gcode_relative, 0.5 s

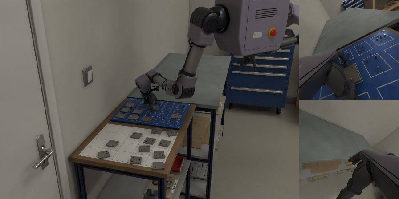R 363 -402 196, 0 0 -100, 100 0 0, 96, tips 15 -12 123, 26 105 124, 5 106 125, -16 106 122, -40 102 103. L 464 255 12, -18 -4 -98, -77 63 12, 28, tips 17 -17 109, 23 -75 109, 5 -45 63, -12 -43 55, -28 -40 51. Base. Camera -1032 1054 809, 82 -42 -40, -47 -88 -2

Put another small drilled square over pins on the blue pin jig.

T2 G91 G1 X1.0 Y-0.9 Z12.7 A-2.3 B-2.8 C1.4 S30.9
T2 M100 (thumb) -1.8 13.6 3.5
T2 M100 (index) 1.0 -11.5 3.5
